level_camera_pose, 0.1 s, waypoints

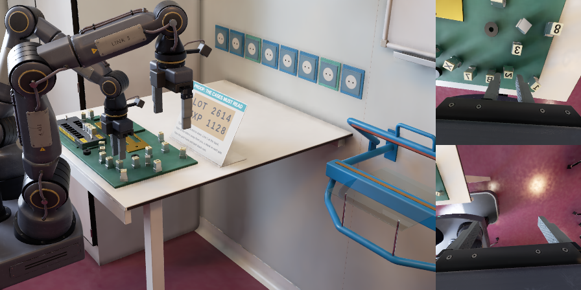R -100 481 1239, 0 100 0, 60 0 -80, 110. L -293 748 1600, 0 100 0, 65 0 -76, 28. Base. Camera 818, 1 41 91, 100 -1 0
R475620560500600500560500420110 L427687650500600500565500424028 B500500500

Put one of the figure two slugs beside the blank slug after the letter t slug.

L427694650500600500564500424028
